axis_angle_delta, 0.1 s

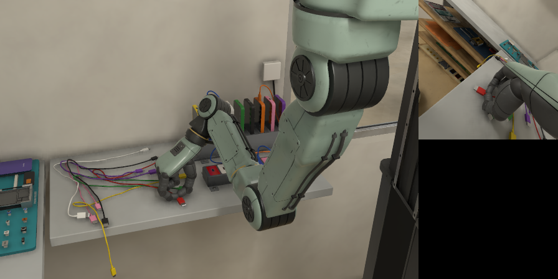R 353 -419 851, 2 1 -100, 90 43 2, 0, tips 23 48 130, 26 63 131, 8 54 75, -14 52 67. Camera 285 672 1612, -2 -88 -47, -100 2 -1

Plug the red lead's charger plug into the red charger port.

position: -0.1 0.0 -0.2; rotation: 0.76 0.64 -0.14 0.7; thumb: 0.2 1.6 -0.9; index: 0.3 -1.5 -1.0; middle: 0.0 0.0 0.0; ring: 0.0 0.0 0.0
